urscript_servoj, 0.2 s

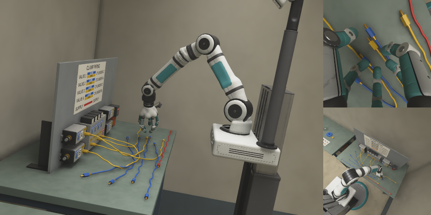R joints 22 30 109 -25 42 -97, 511 -256 73, -8 -27 -96, -7 96 -26, 61, tips 0 -64 147, 24 -8 147, 15 21 147, -15 21 147, -23 -8 146. Torso joints 702. Base. Camera 285 1620 565, 9 -98 -19, -98 -12 15
servoj([0.3814, 0.5282, 1.8965, -0.4281, 0.7376, -1.6881])
rq_move(157)
set_thumb([0.000, -0.064, 0.147])
set_index([0.024, -0.008, 0.147])
set_middle([0.015, 0.021, 0.147])
set_ring([-0.015, 0.021, 0.147])
set_little([-0.023, -0.008, 0.146])
set_torso([0.702])
set_base([0.000, 0.000, 0.0000])

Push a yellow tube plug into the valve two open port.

servoj([0.4784, 0.5231, 1.8732, -0.1402, 0.7181, -1.9951])
rq_move(168)
set_thumb([0.000, -0.053, 0.147])
set_middle([0.015, 0.020, 0.147])
set_ring([-0.015, 0.021, 0.146])
set_little([-0.024, -0.008, 0.146])
set_base([0.000, 0.000, -0.0001])
